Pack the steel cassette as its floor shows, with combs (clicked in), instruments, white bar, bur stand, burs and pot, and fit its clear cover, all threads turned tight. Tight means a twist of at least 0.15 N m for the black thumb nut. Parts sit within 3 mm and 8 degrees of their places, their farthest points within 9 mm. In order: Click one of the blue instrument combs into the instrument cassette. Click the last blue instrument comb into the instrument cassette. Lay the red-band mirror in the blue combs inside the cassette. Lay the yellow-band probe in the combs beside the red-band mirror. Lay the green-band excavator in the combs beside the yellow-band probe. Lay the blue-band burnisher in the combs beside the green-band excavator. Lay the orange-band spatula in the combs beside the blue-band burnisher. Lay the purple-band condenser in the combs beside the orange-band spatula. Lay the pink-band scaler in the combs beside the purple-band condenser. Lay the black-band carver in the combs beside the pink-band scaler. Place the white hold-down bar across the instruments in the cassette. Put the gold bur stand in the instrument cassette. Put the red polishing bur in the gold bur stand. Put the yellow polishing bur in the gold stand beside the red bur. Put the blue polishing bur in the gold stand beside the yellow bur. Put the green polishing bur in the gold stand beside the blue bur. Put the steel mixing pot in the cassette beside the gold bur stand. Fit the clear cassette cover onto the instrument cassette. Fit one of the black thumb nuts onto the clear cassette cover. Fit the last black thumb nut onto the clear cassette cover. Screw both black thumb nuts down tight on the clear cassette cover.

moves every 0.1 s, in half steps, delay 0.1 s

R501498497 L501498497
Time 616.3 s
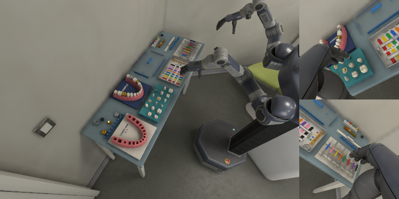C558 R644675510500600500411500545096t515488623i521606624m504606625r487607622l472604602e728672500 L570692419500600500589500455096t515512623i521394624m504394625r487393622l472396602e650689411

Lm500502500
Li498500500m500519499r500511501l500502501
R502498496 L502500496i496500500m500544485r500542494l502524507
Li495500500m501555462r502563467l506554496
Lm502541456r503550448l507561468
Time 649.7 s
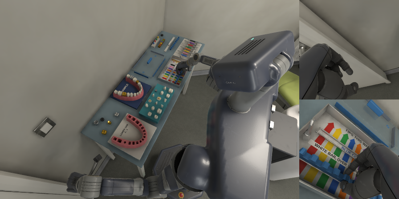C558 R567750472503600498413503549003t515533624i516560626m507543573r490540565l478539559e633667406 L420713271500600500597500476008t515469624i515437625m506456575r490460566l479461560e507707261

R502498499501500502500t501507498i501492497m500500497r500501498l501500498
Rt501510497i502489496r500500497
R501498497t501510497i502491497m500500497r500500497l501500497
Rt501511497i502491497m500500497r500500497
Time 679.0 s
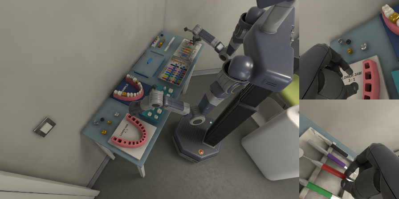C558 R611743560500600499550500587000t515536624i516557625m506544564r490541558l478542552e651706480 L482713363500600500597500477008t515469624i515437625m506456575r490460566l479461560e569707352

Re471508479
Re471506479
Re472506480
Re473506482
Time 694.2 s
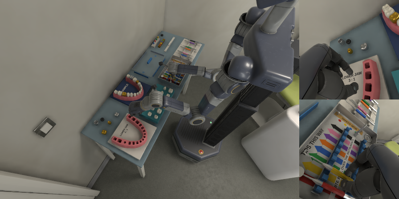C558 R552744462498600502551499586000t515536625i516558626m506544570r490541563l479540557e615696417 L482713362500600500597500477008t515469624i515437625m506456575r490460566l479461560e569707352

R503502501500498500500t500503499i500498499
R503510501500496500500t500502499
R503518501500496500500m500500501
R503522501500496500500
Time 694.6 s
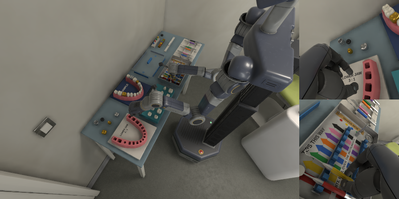C558 R552746462498600502549499587000t515536624i516558626m506544571r490541563l479540557e615696417 L482713362500600500597500477008t515469624i515437625m506456575r490460566l479461560e569707352

R504518502t500501500i500499500
R504510502t500501500i500500501m500500499
R504504502501500502500t500499500i500502500
Rt500497500i500503499
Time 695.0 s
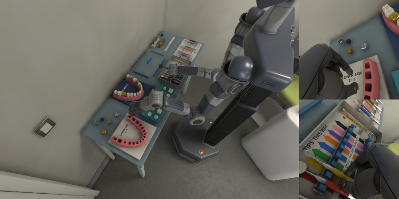C558 R552749463498600502548499588001t515535624i516558626m506544571r490541563l479540557e616697418 L482713362500600500597500477008t515469624i515437625m506456575r490460566l479461560e569707352

R504498502500500500500t500496500
Ri499503500
hold
Rt500498500
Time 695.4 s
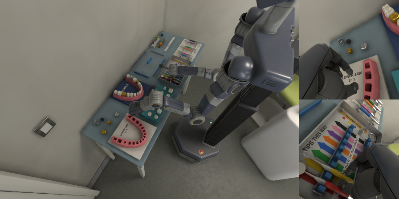C558 R552749463498600503548498588005t515533624i515561626m506544571r490541563l479540557e616697419 L482713362500600500597500477008t515469624i515437625m506456575r490460566l479461560e569707352

hold
Rt500498500
hold
R503494501t500497501
R503484501
R504472507
R510458515
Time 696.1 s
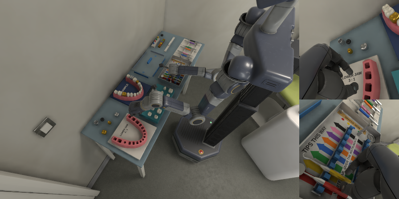C558 R552747463498600503548499588007t515530625i515562626m506544571r490541563l479540557e616697418 L482713362500600500597500477008t515469624i515437625m506456575r490460566l479461560e569707352

R520454533i500501500m500500502r500500501l500500501
R530458555t500501500r500500502l500500502
R540466574m500500502e507512514
R549472587m500500502e508514519
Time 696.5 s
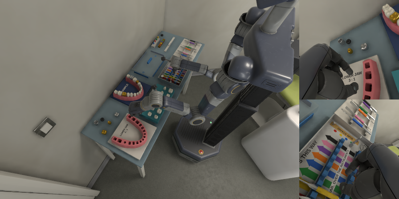C558 R556738472498600502548499588008t515530625i515562625m506544572r490541564l478540558e618698419 L482713362500600500597500477008t515469624i515437625m506456575r490460566l479461560e569707352

R551476593499500498500r500499501l501499501
R552478595
R552484595r500499501
R553490597
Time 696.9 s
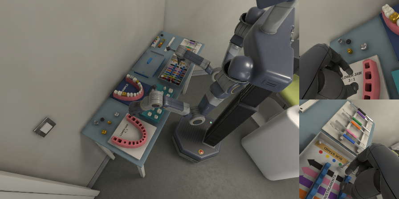C558 R567733492499600502548499588007t515531625i515562626m506544574r490540566l479539560e619702425 L482713362500600500597500477008t515469624i515437625m506456575r490460566l479461560e569707352

R553496597500500500500
R553498597e484504530
R552500595500500500500e479500529
R552502595e475498534
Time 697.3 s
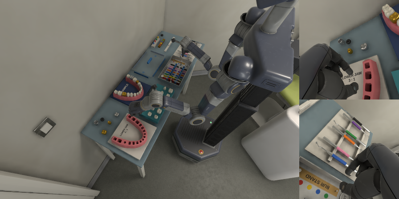C558 R579732514499600501548500588007t515531625i515563626m506544574r490540566l479539560e617704432 L482713362500600500597500477008t515469624i515437625m506456575r490460566l479461560e569707352

R552506595e471498539
R552508595500500500500e467494544
R552510595e465492548
R552514595
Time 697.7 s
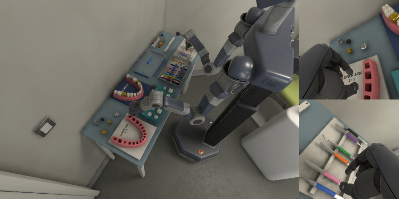C558 R590733535500600500548500588007t515531625i515563626m506544574r490540566l479539560e611703441 L482713362500600500597500477008t515469624i515437625m506456575r490460566l479461560e569707352

R547518587
R538520574502500499500
R529520553
R516518530
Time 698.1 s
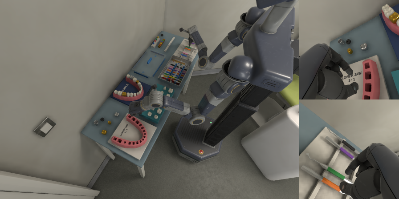C558 R599738553500600500548500588007t515531625i515563626m506544574r490540566l479539560e604701453 L482713363500600500597500477008t515469624i515437625m506456575r490460566l479461560e569707352

R506512513
hold
hold
hold
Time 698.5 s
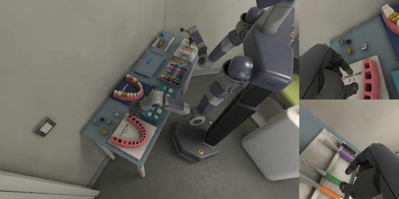C558 R601740556500600500548500588007t515531625i515563626m506544574r490540566l479539560e604701456 L482713363500600500597500477008t515469624i515437625m506456575r490460566l479461560e569707352

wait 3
R502500499
hold
hold
R504516499498500501500
R507534500
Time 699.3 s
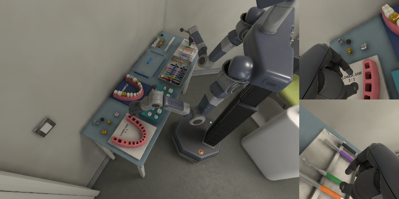C558 R601740555500600500548500588007t515531625i515563626m506544574r490540566l479539560e604701455 L482713363500600500597500477008t515469624i515437625m506456575r490460566l479461560e569707352

R507540500
R506538501500498500500t500505500i500495500
R504526499t500506499i500496499r500500499
R502512499t500504500i500497500r500501500
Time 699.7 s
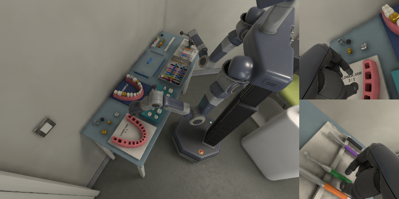C558 R602749556500600500547500588004t515533625i515560626m506544574r490540566l479539560e607702455 L482713363500600500597500477008t515469624i515437625m506456575r490460566l479461560e569707352

R501502497t500504499i500497499r500500499
R501498497t500507498i501493498m500500497r500500498l500500498
R501498497r500500497
R502496499m500500497r500500497l501500497
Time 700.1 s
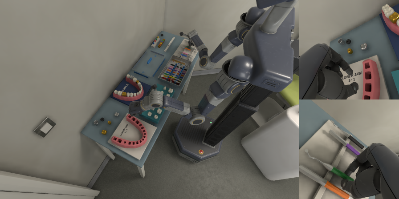C558 R602749555500600500547500588000t515537624i516558625m506544572r490540564l479539558e608703455 L482713363500600500597500477008t515469624i515437625m506456575r490460566l479461560e569707352

R502486499t501506498m500500497r500500497
R502476499i501494498m500500497r500500497l501501497
R502470499m500500497r500500497e484490501
R502472499
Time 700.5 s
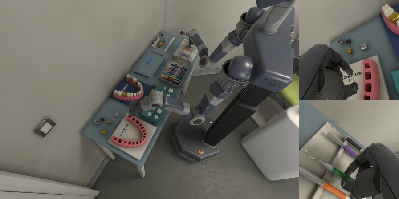C558 R601746555500600500547500588000t515537624i516558625m506544569r490540561l479539555e607702455 L482713363500600500597500477008t515469624i515437625m506456575r490460566l479461560e569707352

R502482499m500500497r500501498l500501498
hold
hold
Rm500500498r499501499l500501499
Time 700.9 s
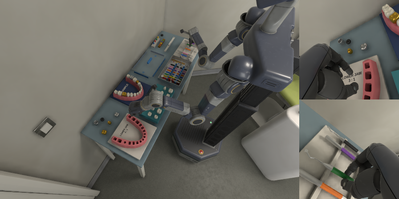C558 R601743555500600500547500588000t515537624i516558625m507544566r490541559l479541553e605701455 L482713363500600500597500477008t515469624i515437625m506456575r490460566l479461560e569707352

R502498499
R497496492
R491490480
R481484457
R469482436
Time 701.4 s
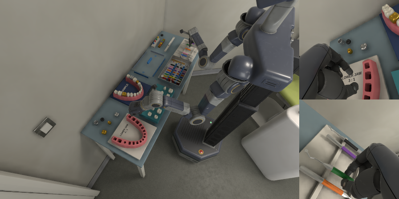C558 R600742552500600500547500588000t515537624i516558625m507544564r490542558l478541552e606701453 L482713363500600500597500477008t515469624i515437625m506456575r490460566l479461560e569707352

R461480420500502500500
R455478412
R453480409499502498500e521502452
R452482407e516498456
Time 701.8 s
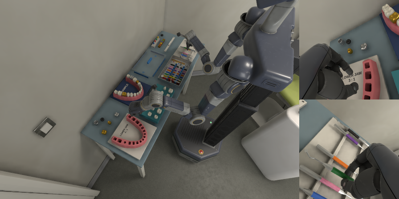C558 R590737534500600501548499588000t515537624i516558625m507544564r490542558l478541552e612704443 L482713362500600500597500477008t515469624i515437625m506456575r490460566l479461560e569707352

R452484407e514498459
R453484409
R453486406497502499500
R452488407
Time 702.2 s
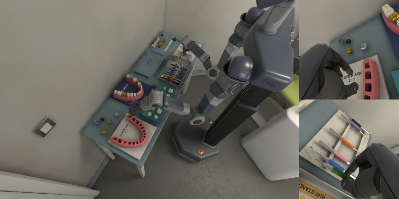C558 R579734514501600501548499587000t515537624i516558625m507544564r490542558l478541552e616704434 L482713362500600500597500477008t515469624i515437625m506456575r490460566l479461560e569707352

R452494407499502498500
R452502407
R453512409e495484465
R454520410
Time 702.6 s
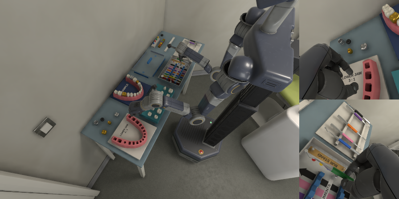C558 R568733494501600501550499587000t515537624i516558625m507544564r490542558l478541552e617702427 L482713362500600500597500477008t515469624i515437625m506456575r490460566l479461560e569707352

R455526412499502498500
R456530417
R463532428
R471530442
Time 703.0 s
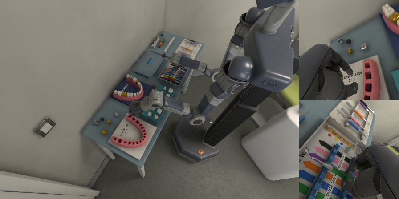C558 R558739474502600501550498586000t515537624i516558625m507544564r490542558l478541552e616699421 L482713362500600500597500477008t515469624i515437625m506456575r490460566l479461560e569707352

R484524465
R494518485
R499510496
hold
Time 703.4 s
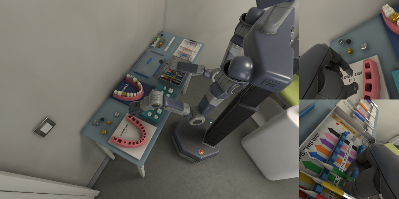C558 R554744468502600500550499586000t515537624i516558625m507544564r490542558l478541552e615697419 L482713362500600500597500477008t515469624i515437625m506456575r490460566l479461560e569707352

hold
R503498501
hold
hold
R504498502
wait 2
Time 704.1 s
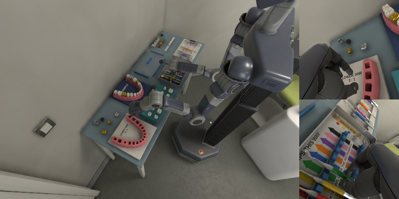C558 R554744468502600500550499586000t515537624i516558625m507544564r490542558l478541552e615697419 L482713362500600500597500477008t515469624i515437625m506456575r490460566l479461560e569707352

hold
R503508501
R503516501500502500500
R503520501
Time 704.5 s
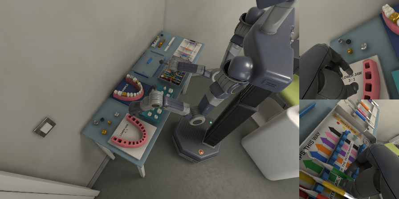C558 R554746468502600500550499586000t515537624i516558625m507544564r490542558l478541552e615697419 L482713362500600500597500477008t515469624i515437625m506456575r490460566l479461560e569707352

R503520501t501504499i500495499
R504514502t500501500i500498500
R504506502t500499500i500501500
Rt500498500i500502500
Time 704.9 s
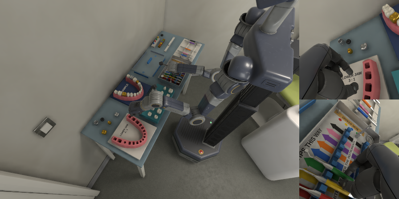C558 R555749468502600500551499586000t515536624i516558626m507544564r490542558l478541552e615698420 L482713362500600500597500477008t515469624i515437625m506456575r490460566l479461560e569707352

R502500503t500498500e497494495
Ri500502500
R503498501i500501500
Rt500499500m500500501
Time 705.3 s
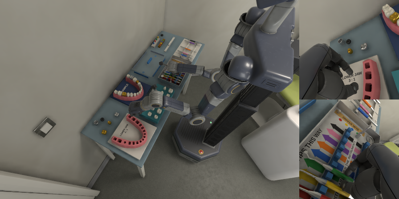C558 R555750468502600500551499586003t515534624i516560625m507544564r490542558l478541552e614697420 L482713362500600500597500477008t515469624i515437625m506456575r490460566l479461560e569707352

Rm500500502r500500501l500499501
Rr500500502
Rt500499500m500500502l500500502
R503498501t500498500r500500502l501500502
R503490501r500499501
R504480502m500500501
R508468512m500500502r500499501
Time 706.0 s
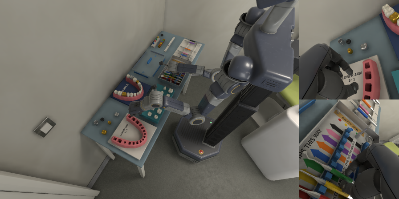C558 R555749468502600500551499586004t515533624i516560625m507544567r490541561l479541555e615697419 L482713362500600500597500477008t515469624i515437625m506456575r490460566l479461560e569707352

R515458526t500499500i499502500r500500502l500499502
R525456548m499501503r500500502l500498503
R536458567501500502500m499501503r500500502
R544462579m500500502r500500502l500500502
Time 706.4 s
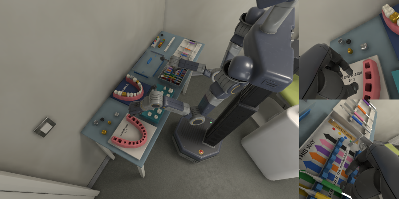C558 R557740474502600500551499586006t515532624i515562625m507544569r490541562l478539557e615698420 L482713362500600500597500477008t515469624i515437625m506456575r490460566l479461560e569707352

R548468586m500500502r500500502l501500502e502512521
R550476592m500500502r500500502e497510524
R550482592501500502500e495510528
R548492593m500500502
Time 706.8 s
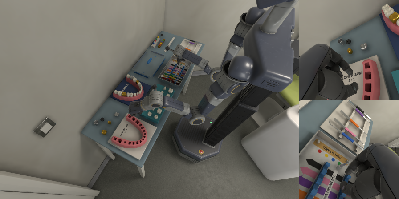C558 R567733493502600500551499586007t515531624i515563625m506544572r490541565l479539559e616701425 L482713362500600500597500477008t515469624i515437625m506456575r490460566l479461560e569707352

R549504595r500500501
R550514592501498502500m500499501
R548518588m500499501
R543522577
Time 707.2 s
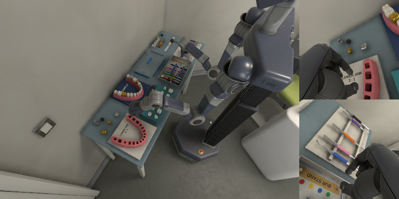C558 R579734515501600500550500586007t515531624i515563625m506544574r490541566l479539560e615704435 L482713362500600500597500477008t515469624i515437625m506456575r490460566l479461560e569707352

R534524561
R523522538
R512516518501500502500
R507508507
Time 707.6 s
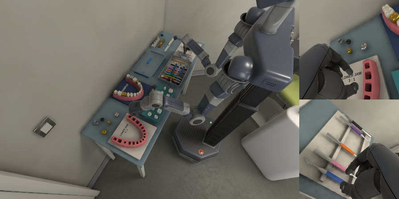C558 R585739527500600500550500587006t515531624i515563625m506543574r490541566l479539560e614704439 L482713363500600500597500477008t515469624i515437625m506456575r490460566l479461560e569707352

hold
hold
hold
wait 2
R499500498
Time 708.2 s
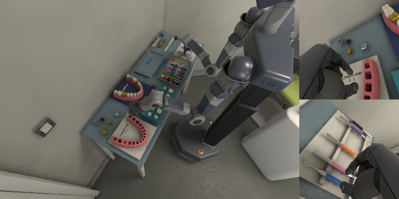C558 R585740528500600501550500586006t515531624i515563625m506543574r490541566l479539560e615705439 L482713363500600500597500477008t515469624i515437625m506456575r490460566l479461560e569707352

hold
hold
hold
R506516498e499498498
R508532497497500499500
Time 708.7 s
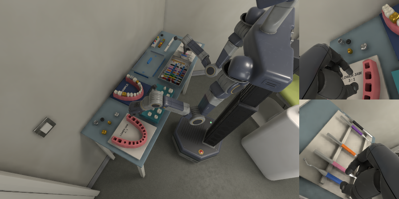C558 R585740527500600501550500587006t515531624i515563625m506543574r490541566l479539560e614705439 L482713362500600500597500477008t515469624i515437625m506456575r490460566l479461560e569707352

R506538498
R504538499500498500500t500503500i500496500
R504526499i500496499m500500499r500500499
R503512501t501507498i501493498m500500497r500500497l500500498
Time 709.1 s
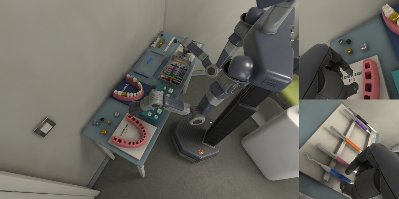C558 R586748527500600500550500587006t515532624i515562626m506543574r490541566l479539560e617705439 L482713362500600500597500477008t515469624i515437625m506456575r490460566l479461560e569707352

R503502501t500499500i500499500m499500500r500499500l500501500
R504498502t500503499i500497499m500500499r500499500l500501500
Rt500504499i501495499m500500497r500501498l500501498
R503496501r500500497
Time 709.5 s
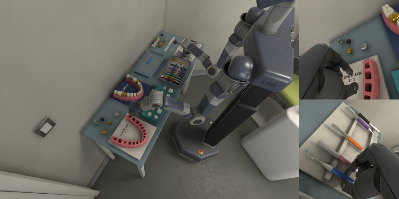C558 R586749527500600500549500587001t515534624i516558625m506543573r490540565l479539559e618706439 L482713362500600500597500477008t515469624i515437625m506456575r490460566l479461560e569707352

R502488499m500500497r500500497
R502476499t501505499m500500497r500500497l501501498
R503470501m500500497l501501498
R503472501i501496499m500500497r500500497l500501498
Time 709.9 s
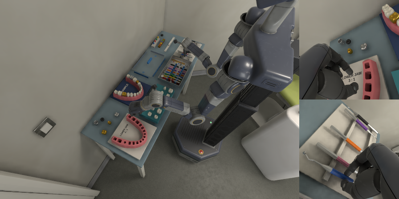C558 R586747527500600500549500587000t515535624i516556625m506544569r490540562l479540556e617705439 L482713363500600500597500477008t515469624i515437625m506456575r490460566l479461560e569707352

R500482500i500495499m500500497r500501497l500500498
hold
hold
R504500499t501506499i501494498m500501499r500501499l500500499
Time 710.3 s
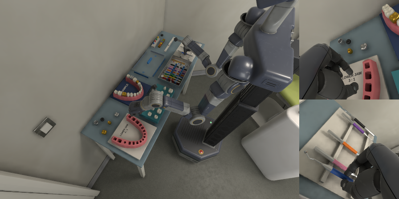C558 R586743527500600500549500587000t515536624i516556625m506544565r490541558l478541553e616705439 L482713362500600500597500477008t515469624i515437625m506456575r490460566l479461560e569707352

R503498498
R499494491
R493486483i501495498
R483476463t500504499i500497499m500499501r500500501
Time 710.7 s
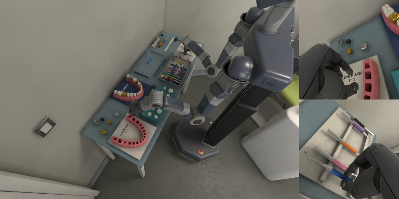C558 R586742526500600500549500587000t515535624i516556625m506545564r490542557l478541553e616705439 L482713363500600500597500477008t515469624i515437625m506456575r490460566l479461560e569707352

R472470444t500503499i500498499m500499502r500500502l501500501
R465466430m500499503r500500503l501499502
R460466419t500502499m500500503r500499503l501499503e498488465
R456474414501500502500t501504499i501496499m500500503e499486462
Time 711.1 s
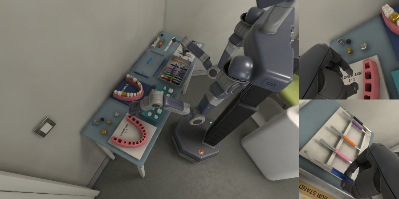C558 R580736515500600500549500587000t515535624i516557625m506544566r490542559l479540554e617704434 L482713363500600500597500477008t515469624i515437625m506456575r490460566l479461560e569707352

R457486411t501506498i501494498m500500501r499500500l500501500
R457502411t501507498m500500498r499501498l500501498
R456514414500500500500i501494498
R457526415m500500497r500501498l500500498
